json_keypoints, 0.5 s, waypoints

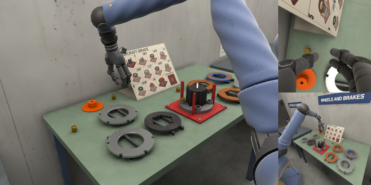R 708 -634 116, -8 -17 -98, -92 39 1, 26, tips 0 -25 176, 15 23 178, -15 23 178. Base. Camera 244 291 513, 34 -85 -41, -94 -35 -4
{"arm": {"points": [718.3, -613.4, 234.2, 729.3, -643.1, 116.2, 687.2, -625.3, 116.6], "thumb": [0.0, -25.1, 176.2], "index": [15.2, 22.8, 178.1], "middle": [-15.2, 23.2, 178.5]}, "base": [0.0, 0.0, 0.000]}

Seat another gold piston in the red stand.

{"arm": {"points": [775.5, -625.2, 198.3, 795.9, -655.9, 81.8, 750.1, -652.3, 81.9], "index": [15.2, 22.7, 178.1], "middle": [-15.2, 24.2, 178.4]}}
